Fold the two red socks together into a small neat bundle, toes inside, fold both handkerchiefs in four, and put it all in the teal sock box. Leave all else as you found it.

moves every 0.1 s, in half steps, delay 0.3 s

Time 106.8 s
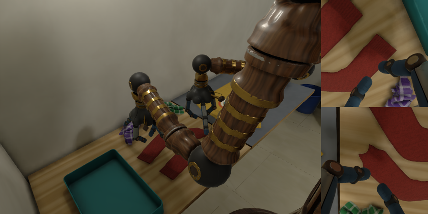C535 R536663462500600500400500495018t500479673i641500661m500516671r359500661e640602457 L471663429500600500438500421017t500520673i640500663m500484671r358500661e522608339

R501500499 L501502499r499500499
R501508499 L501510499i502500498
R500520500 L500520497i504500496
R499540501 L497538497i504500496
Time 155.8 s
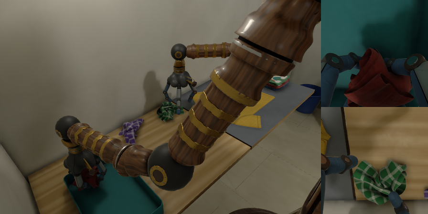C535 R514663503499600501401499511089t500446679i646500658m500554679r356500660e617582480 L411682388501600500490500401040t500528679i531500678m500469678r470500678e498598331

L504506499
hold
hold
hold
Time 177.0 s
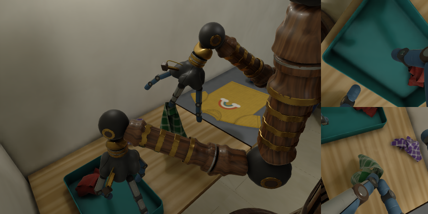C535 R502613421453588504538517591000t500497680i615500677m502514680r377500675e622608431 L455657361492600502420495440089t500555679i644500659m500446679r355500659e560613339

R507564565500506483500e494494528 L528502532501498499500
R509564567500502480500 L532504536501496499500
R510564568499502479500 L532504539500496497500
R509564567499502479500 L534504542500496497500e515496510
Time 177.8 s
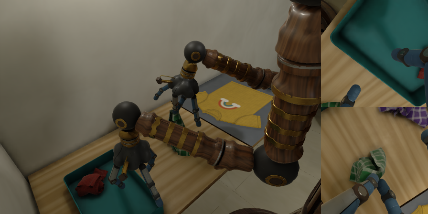C535 R506640446474596506558511580000t500497680i615500677m502514680r377500675e622607436 L464659373495600502422497437089t500555679i644500659m500446679r355500659e565612341

R507564568496500484500 L550508560500494497500
R509562567496500484500e474476545 L550508560500494497500
R510558568497500486500e474474545 L548508559500494497500
R510550568497500491500 L548508559500496497500
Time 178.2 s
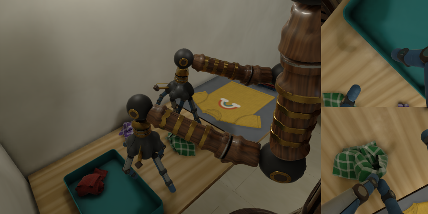C535 R507655461489599503559504580000t500497680i615500677m502514680r377500675e617603444 L474660385496600501425498434089t500555679i644500659m500446679r355500659e570611342

R510546562499500496500 L551508559500496497500e503498506
R509540561 L550506558500494497500e500500508
R509534555 L544506552500494497500
R508524543 L532504539
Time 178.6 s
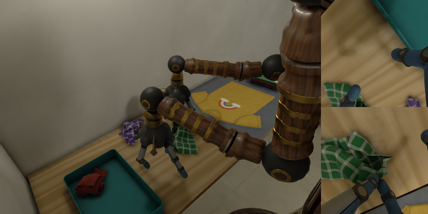C535 R509668475500600500559500581000t500497680i615500677m502514680r377500675e611598453 L485663399498600500428499431089t500555679i644500659m500446679r355500659e572611342

R505514526 L521502524501498499500
R504506510 L511500509
hold
hold
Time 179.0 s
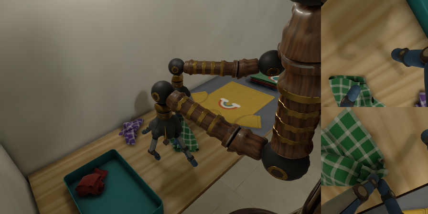C535 R511676488500600500559500580000t500497680i615500677m502514680r377500675e610595457 L494664410500600500431500428089t500555679i644500659m500446679r355500659e572611343

L501500499
hold
hold
R500498497
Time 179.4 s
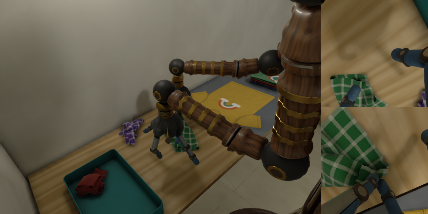C535 R511677489500600500559500580000t500497680i615500677m502514680r377500675e610595457 L495664411500600500431500427089t500555679i644500659m500446679r355500659e572611343

L500498500
hold
L501500499
hold
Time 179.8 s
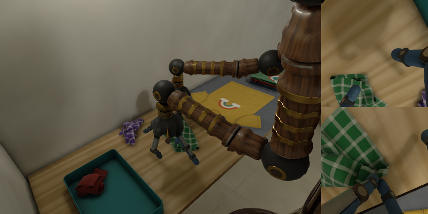C535 R511677489500600500559500580000t500497680i615500677m502514680r377500675e610595457 L495664411500600500431500428089t500555679i644500659m500446679r355500659e572611343

hold
R503498500500492500500 L501498501t500495500m500505500r499500499
R503498500500482500500 L500498503500502500500t500490500
R506498503500466500500 L501498507499504501500t500495500m500505500
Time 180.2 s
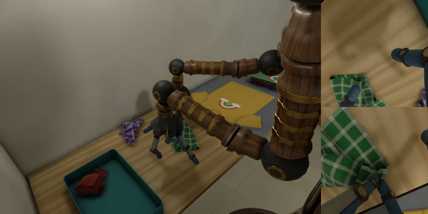C535 R511677489500600500559500580000t500497680i615500677m502514680r377500675e610595457 L495665411500600500431500428089t500555679i644500659m500446679r355500659e572611343

R507500504500452500500 L500498511500504500500t500495500m500505500r498500498
R508498506500442500500 L500498514500504500500m500505500
R508498506500440500500e505490523 L498498516500504500500t500493498i500500499m500510497r499500499
R507498504500438500500e507488524 L498498516500506500500t500499500i502500498m500502500r497500497
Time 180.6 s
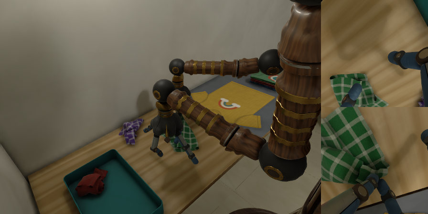C535 R511677489500600500543500590000t500497680i615500677m502514680r377500675e610595458 L495665413500600500430500429077t500547679i644500659m500451679r356500660e570611343

R508498506500438500500 L498500516501506501500i504500497
R508500506500440500500 L498498516501506501500i503500497r496500496
R508500506500440500500 L500498520500508500500i503500497
R510500504500438500500 L498498527500510500500r496500496
